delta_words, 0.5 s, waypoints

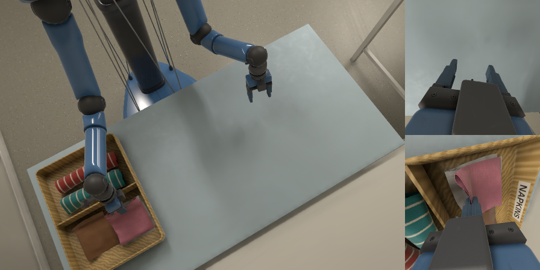R -373 1249 102, 17 94 -30, 45 -34 -82, 4. L 191 1214 571, 15 95 -27, -96 8 -25, 70. Base. Camera 1318, -4 95 31, 100 4 0

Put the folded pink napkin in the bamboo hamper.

R left 1 down 6 away 1 tipaway 0 open 2 L right 0 B500500500
